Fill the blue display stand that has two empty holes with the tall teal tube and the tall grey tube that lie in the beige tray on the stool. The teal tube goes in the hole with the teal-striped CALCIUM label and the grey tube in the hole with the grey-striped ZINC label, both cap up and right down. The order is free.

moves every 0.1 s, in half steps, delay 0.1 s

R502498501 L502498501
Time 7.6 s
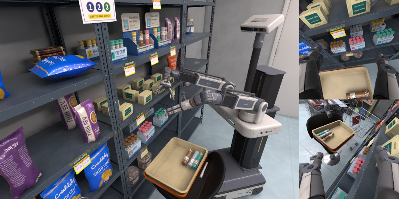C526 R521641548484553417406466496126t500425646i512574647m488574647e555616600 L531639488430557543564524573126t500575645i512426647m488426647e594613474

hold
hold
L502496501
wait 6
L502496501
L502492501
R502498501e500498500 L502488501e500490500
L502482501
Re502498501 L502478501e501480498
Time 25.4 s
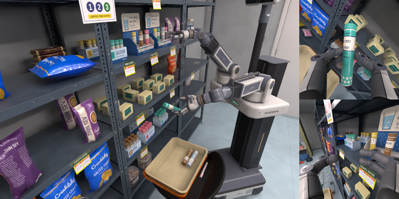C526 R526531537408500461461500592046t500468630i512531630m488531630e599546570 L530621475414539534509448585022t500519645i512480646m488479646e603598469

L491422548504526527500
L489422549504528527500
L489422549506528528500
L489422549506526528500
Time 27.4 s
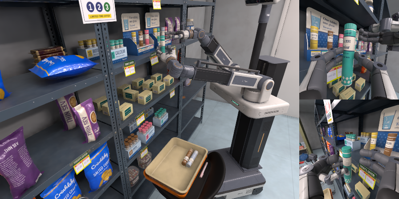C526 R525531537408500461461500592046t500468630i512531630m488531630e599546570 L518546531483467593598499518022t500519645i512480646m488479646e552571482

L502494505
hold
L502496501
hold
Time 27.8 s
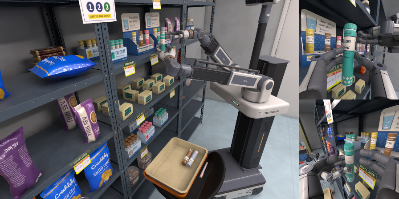C526 R526531537408500461461500592046t500468630i512531630m488531630e599546570 L518545531484466593599499517022t500519645i512480646m488479646e552571483

hold
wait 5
R489496496497500501500 L504496501
R476494490495500502500
R470494488
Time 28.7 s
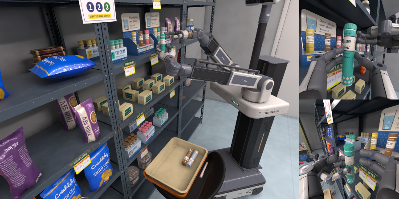C526 R523530536408498461461501592046t500468630i512531630m488531630e596546569 L518545531484466593599499517022t500519645i512480646m488479646e552571483

R473494487
R477494488 L504498501
R482498491
R491498496
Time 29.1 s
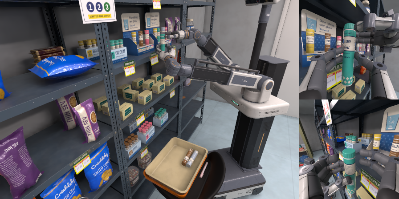C526 R517530533408498461461502592046t500468630i512531630m488531630e591546567 L518545531484466593599499517022t500519645i512480646m488479646e552571483

hold
hold
Rt500503500i500496500m500496500
Ri500495500m500495500
Rt500505500i500495500m500495500
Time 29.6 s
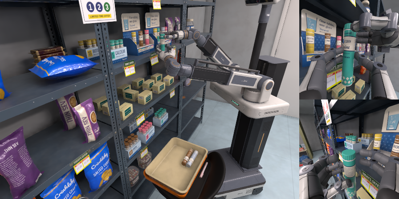C526 R516530533408498461461502592044t500469630i512529630m488529630e590546567 L518545531484466593599499517022t500519645i512480646m488479646e552571483

R502498501t500505500i500495500m500495500
Rt500505500i500495500m500495500
Ri500495500m500495500
Rt500503500i500495500m500495500
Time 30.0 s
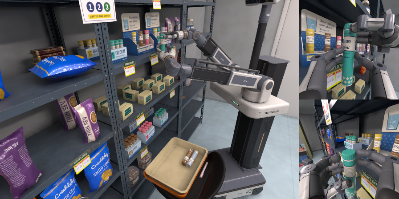C526 R516530533408498461461502592031t500475630i512523630m488523630e590546567 L518545531484466593599499517022t500519645i512480646m488479646e552571483

R504496501t500503500i500495500m500495500
Rt500503500i500495500m500495500
Rt500499500i500499500m500499500
Rt500503497i500497498m500497498
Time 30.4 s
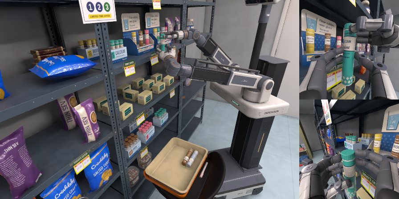C526 R516530533408498461461502592026t500476630i512519631m488519631e590546567 L518545531484466593599499517022t500519645i512480646m488479646e552572483

Rt500508495i500494496m500494496
Rt500511494i500492496m500491496
hold
Rt500511496i500491497m500490497
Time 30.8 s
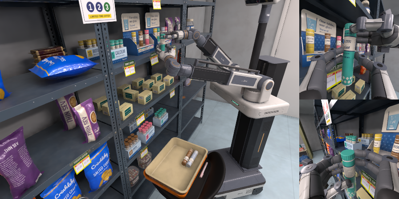C526 R516530533408498461461502592024t500478629i512518630m488519630e590546567 L518545531484466593599499517022t500519645i512480646m488479646e552572483

Rm500490496
hold
Ri500490496
hold
hold
R504496500
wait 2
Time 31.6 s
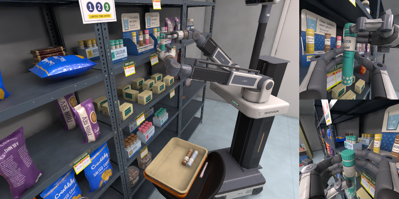C526 R516530533408498461461501592023t500478629i512518630m488519630e590546567 L518545531484466593599499517022t500519645i512480646m488479646e552571483

R504496501
hold
Lt500491497i500508498m500508498
Lt500500499i500501500m500501500
Lt500501500i500498500m500498500
Lt500502500i500497500m500497500
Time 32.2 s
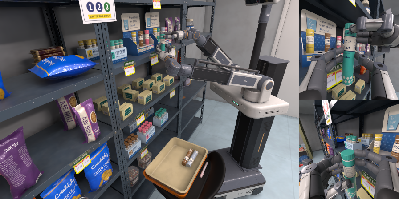C526 R516530533408498461461501592023t500478629i512518630m488519630e590546567 L518545531484466593599499517025t500522645i512479646m488478646e552571483

Lt500503500i500496500m500496500
Lt500509500i500492500m500493500
Li500494500m500495500
Lt500505500
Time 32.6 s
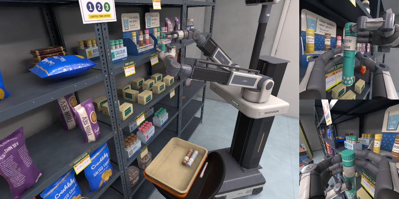C526 R516530533408498461461502592023t500478629i512518630m488518630e591545567 L518545531484466593599499517039t500528646i512473646m488472646e552571483

hold
hold
L504500489
L509508471
L514518449
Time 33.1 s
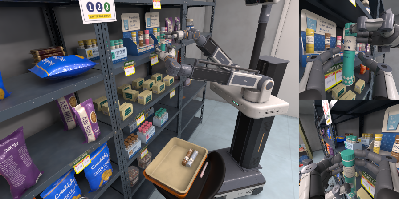C526 R516530533408498461461502592023t500478629i512518630m488518630e591545567 L518546529484466593599499517041t500530646i512471646m488472646e552572480

L517528429498498499500
R498488506497498501500 L520542424497492492500t500495500i500505500m500504500
R488470513491494501500 L523558436496484483500
R475454525487492501500 L526566452494478478500t500495500m500504500
